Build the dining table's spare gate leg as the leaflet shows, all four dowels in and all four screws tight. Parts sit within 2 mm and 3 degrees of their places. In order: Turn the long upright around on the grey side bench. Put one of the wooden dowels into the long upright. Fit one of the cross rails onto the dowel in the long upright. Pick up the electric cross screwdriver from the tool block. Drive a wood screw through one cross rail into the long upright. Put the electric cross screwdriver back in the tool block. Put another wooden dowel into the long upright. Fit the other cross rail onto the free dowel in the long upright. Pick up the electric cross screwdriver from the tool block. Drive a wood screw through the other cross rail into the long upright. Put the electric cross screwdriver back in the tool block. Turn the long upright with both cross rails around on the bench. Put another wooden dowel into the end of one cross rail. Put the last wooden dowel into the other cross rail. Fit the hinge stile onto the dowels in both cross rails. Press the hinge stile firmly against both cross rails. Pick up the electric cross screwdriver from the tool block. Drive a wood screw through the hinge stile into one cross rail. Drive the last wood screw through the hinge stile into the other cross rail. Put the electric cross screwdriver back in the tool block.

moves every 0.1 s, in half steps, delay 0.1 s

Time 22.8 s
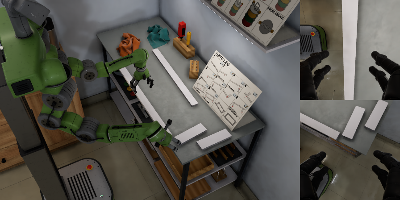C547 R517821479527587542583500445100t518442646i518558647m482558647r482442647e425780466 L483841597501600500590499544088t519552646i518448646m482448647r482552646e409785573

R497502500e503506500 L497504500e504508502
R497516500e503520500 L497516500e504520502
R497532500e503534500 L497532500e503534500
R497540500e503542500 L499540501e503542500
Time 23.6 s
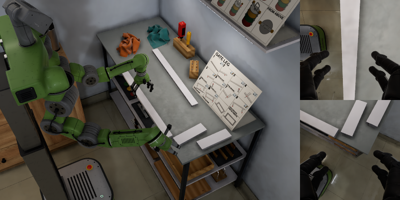C547 R517830480527587542583500445100t518442646i518558647m482558647r482442647e425790466 L483851597500600500590500544088t519552646i518448646m482448647r482552646e409795573

hold
hold
R497500500
B501501499
B507504495
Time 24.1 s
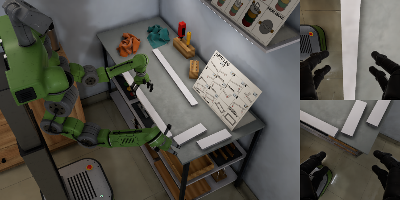C547 R517830479527587542583500445100t518442646i518558647m482558647r482442647e425790466 L483851597500600500590500544088t519552646i518448646m482448647r482552646e409795573

L499500501 B516508489
B527513481
B536517475
B543521470
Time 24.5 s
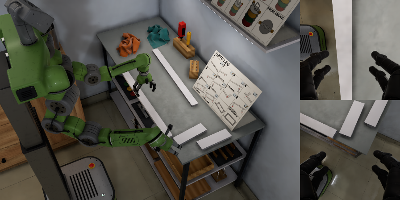C547 R520830480529586541581500442100t518442646i518558647m482558647r482442647e430790472 L491850599501600500591499541088t519552646i518448646m482448647r482552646e419795580

B549523466
B553525462
B555525461
B555526461
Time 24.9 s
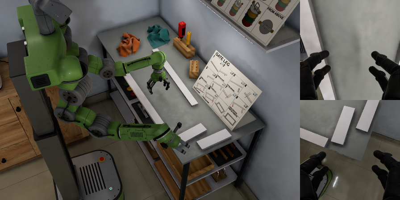C547 R533831483533587537575500434100t518442646i518558647m482558647r482442647e441790483 L515851604500600500595500531088t519552646i518448646m482448647r482552646e442795592

B554525462
B550524464
B545521469
B537518474
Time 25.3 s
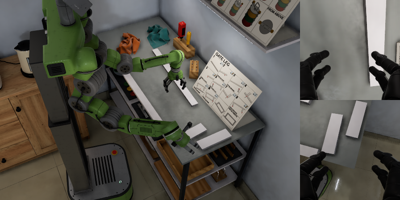C547 R543830483536587534568500427100t518442646i518558647m482558647r482442647e450790492 L538851606500600500598500522088t519552646i518448646m482448647r482552646e460795600

B528513480
B519509486
hold
hold
